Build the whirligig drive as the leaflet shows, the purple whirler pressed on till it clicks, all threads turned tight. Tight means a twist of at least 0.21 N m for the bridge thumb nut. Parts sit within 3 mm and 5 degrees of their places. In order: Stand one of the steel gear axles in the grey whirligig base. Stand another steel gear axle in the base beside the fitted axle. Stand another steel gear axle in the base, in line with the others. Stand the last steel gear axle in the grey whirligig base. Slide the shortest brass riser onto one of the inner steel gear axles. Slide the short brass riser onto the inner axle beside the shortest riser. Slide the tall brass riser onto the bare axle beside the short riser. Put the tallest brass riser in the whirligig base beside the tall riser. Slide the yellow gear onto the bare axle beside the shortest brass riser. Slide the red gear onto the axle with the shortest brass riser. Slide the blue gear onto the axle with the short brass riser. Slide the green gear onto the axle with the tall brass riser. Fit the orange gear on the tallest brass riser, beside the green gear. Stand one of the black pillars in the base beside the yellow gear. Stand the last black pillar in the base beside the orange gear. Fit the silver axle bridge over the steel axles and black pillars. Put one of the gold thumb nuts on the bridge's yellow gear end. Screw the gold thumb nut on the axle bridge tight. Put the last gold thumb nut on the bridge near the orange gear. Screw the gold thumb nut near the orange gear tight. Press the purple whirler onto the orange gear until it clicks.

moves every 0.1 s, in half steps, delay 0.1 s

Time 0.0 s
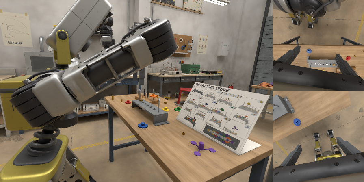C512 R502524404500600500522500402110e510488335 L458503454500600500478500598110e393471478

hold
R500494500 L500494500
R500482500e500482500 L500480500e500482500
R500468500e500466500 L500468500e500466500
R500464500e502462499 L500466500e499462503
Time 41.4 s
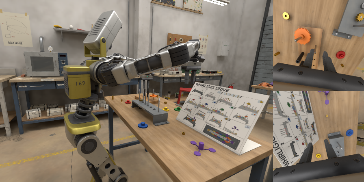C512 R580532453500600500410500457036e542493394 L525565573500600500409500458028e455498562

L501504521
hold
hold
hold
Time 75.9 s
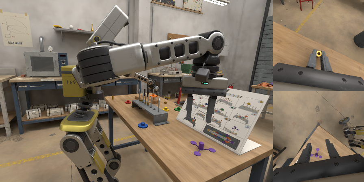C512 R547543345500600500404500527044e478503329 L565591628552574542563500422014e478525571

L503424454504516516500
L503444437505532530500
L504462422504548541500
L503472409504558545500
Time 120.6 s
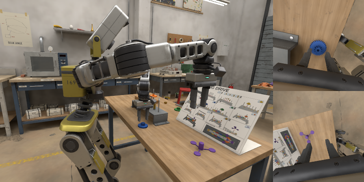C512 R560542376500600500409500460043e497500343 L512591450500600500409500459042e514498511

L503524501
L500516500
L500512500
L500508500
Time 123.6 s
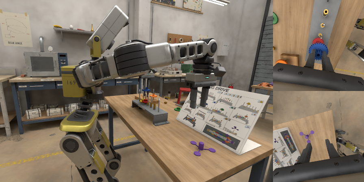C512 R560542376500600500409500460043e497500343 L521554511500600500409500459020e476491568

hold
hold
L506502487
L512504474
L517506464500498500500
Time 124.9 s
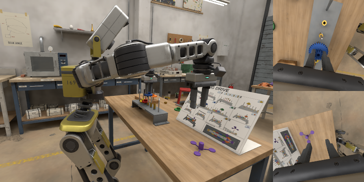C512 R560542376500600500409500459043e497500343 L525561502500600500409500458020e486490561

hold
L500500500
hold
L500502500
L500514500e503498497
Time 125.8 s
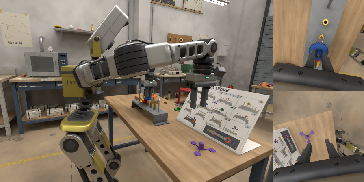C512 R560542376500600500409500460043e497500343 L525569502500600500409500458020e488492560

L500528500
hold
L500504500
hold
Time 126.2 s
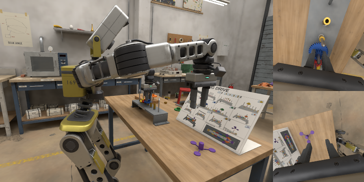C512 R560542376500600500409500459043e497500343 L525574502500600500409500458020e489495560

hold
L500500500500500500513
hold
hold
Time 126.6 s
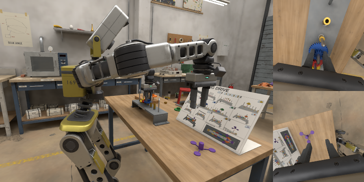C512 R560542376500600500409500460043e497500343 L525574502500600500409500458033e489495560

hold
L500492500
L500476500
L500450500
L500422500e478466504
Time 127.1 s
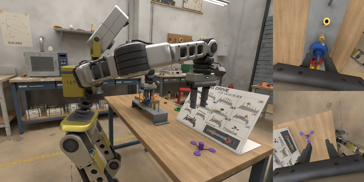C512 R560542376500600500409500460043e497500343 L525572502500600500409500458033e489494560

L520412508499498498500e479466501
L551420518496492495500e485478501
L580460528490484491503e498498501
L600514534488476485500
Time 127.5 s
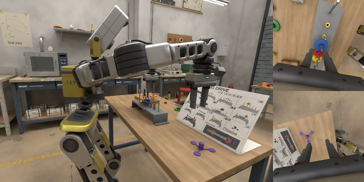C512 R560542376500600500409500460043e497500343 L530555504502600498410501456033e485488561

L605550537486474484500
L605562537486476484500
L607564538486476484503
L607564536486476486500
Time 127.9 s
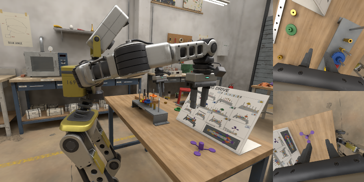C512 R560542376500600500409500459043e497500343 L552562511514598489420505440036e488495561

L607564536484478486500e537544478
L605564537484478486500
L600560536484478486503
L592556531485482488500
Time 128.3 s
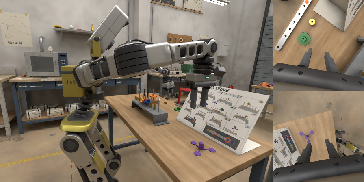C512 R560542376500600500409500460043e497500343 L575575519525595481432504427039e497505556

L573546525488486490500
L548532517491490493500
L529518509494494496500
hold
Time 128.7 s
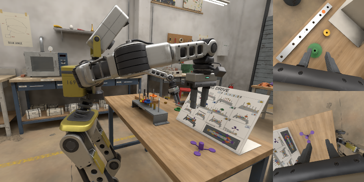C512 R560542376500600500409500460043e497500343 L590584525533591476440501420042e503516549

hold
hold
hold
L503518503
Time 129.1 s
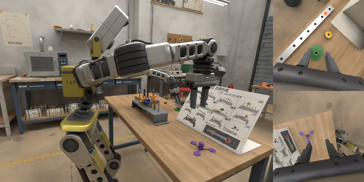C512 R560542376500600500409500460043e497500343 L593585525534591475442500419042e504518548

L505536507
L503544503
L501540502
L500532500
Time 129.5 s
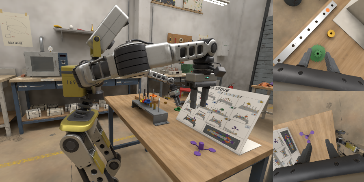C512 R560542376500600500409500460043e497500343 L593592526534591475442500419042e505522546

L500522500
L500512500
hold
hold
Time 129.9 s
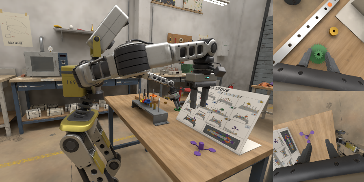C512 R560542376500600500409500459043e497500343 L593597526534591475442500419042e506525545

L500498500500500500460
L501498502500500500460
L501500502500500500479
hold
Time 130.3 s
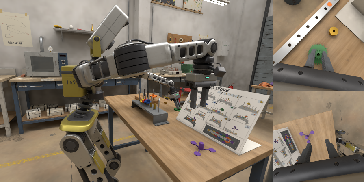C512 R560542376500600500409500460043e497500343 L593597526534591475442500419020e506525545

hold
hold
L499484498
L497464499
L490436497
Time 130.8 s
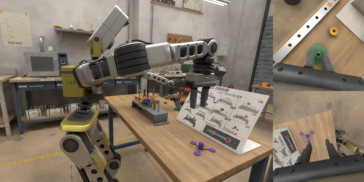C512 R560542376500600500409500460043e497500343 L593596526534591475442500419020e506524545

L476416492
L452410483501508502500
L429414475501518502500e449436554
L410428469501522502500e441444555
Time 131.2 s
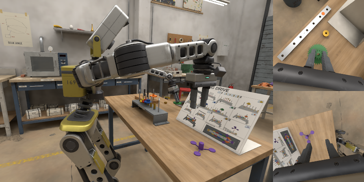C512 R560542376500600500409500460043e497500343 L589581525534591475441500419020e500513553

L397442463501524502500e438458552
L392448460501526502500e435472549
L391450463501526502500e438478541
L391450463499526503500e439484537
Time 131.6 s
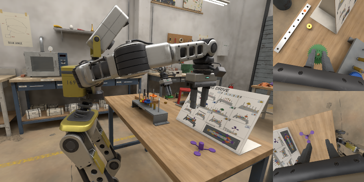C512 R560542376500600500409500460043e497500343 L566565517529591470427501432020e487503565

L390452461499526503500
L392450460499524503500
L395452461498524501500
L402468465498522501500
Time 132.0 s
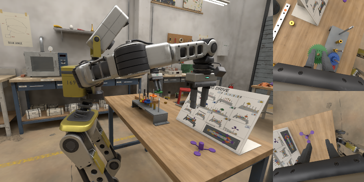C512 R560542376500600500409500460043e497500343 L543554509523591465416501446020e474501572

L417488470498520501500
L451510482
L480526492499506503500
L495520498e500500500
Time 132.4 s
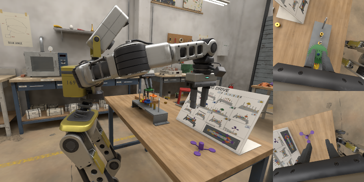C512 R560542376500600500409500459043e497500343 L525551503519591462409501458020e466503576

L499506498500500500500e498494501
L500500500
hold
hold
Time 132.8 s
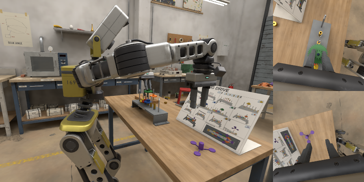C512 R560542376500600500409500459043e497500343 L525553502518591462409500459020e466503576

hold
L507500485
L513502470
L519504459
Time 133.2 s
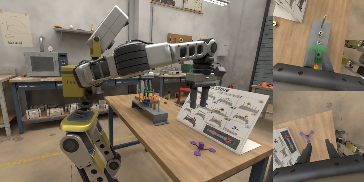C512 R560542376500600500409500460043e497500343 L525553501518591462409500458020e467502576

L522506454
L517512464
L511518477
L505520490
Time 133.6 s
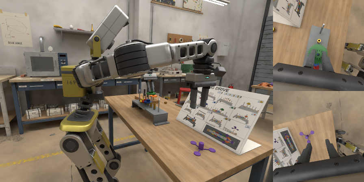C512 R560543376500600500409500460043e497500343 L529555493517591462409500459020e476499571

L501520497
L500518500
L500516500
L500510500
